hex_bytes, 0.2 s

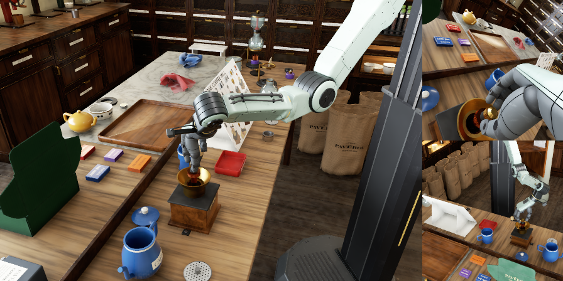R -55 600 872, -1 100 0, -26 0 97, 32, tips 20 31 148, 30 82 150, 9 81 150, -13 48 79. Base. Camera 817, 0 52 86, 100 0 0

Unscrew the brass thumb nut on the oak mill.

7FF7FE7F28037FF869B96800800800800800800800800800800800800800800800
